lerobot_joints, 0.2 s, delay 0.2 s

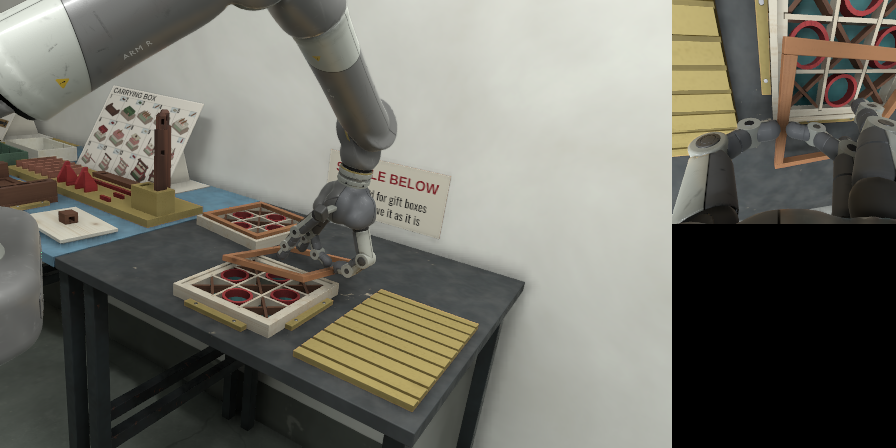R joints 11 48 35 88 -38 61 -106, 645 168 59, -5 13 -99, -46 88 14, 6, tips 0 -17 158, 30 96 176, 0 13 161, -30 95 176. Torso joints 702. Camera 175 -613 447, 49 81 -31, 87 -48 11
{"j1.pos": 11.1, "j2.pos": 48.3, "j3.pos": 34.7, "j4.pos": 88.4, "j5.pos": -38.5, "j6.pos": 61.1, "j7.pos": -105.8, "grip.pos": 4, "thumb_x.pos": 0.0, "thumb_y.pos": -16.8, "thumb_z.pos": 158.1, "index_x.pos": 30.3, "index_y.pos": 96.4, "index_z.pos": 176.0, "middle_x.pos": 0.0, "middle_y.pos": 12.6, "middle_z.pos": 160.8, "ring_x.pos": -30.3, "ring_y.pos": 94.5, "ring_z.pos": 176.1, "t1.pos": 701.7}

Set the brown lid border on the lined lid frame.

{"j1.pos": 17.3, "j2.pos": 41.0, "j3.pos": 36.5, "j4.pos": 103.3, "j5.pos": -36.3, "j6.pos": 53.6, "j7.pos": -105.1, "grip.pos": 0, "thumb_x.pos": 0.0, "thumb_y.pos": -11.8, "thumb_z.pos": 155.4, "index_x.pos": 30.3, "index_y.pos": 96.5, "index_z.pos": 175.9, "middle_x.pos": 0.0, "middle_y.pos": 2.7, "middle_z.pos": 154.8, "ring_x.pos": -30.3, "ring_y.pos": 95.4, "ring_z.pos": 176.1, "t1.pos": 701.7}
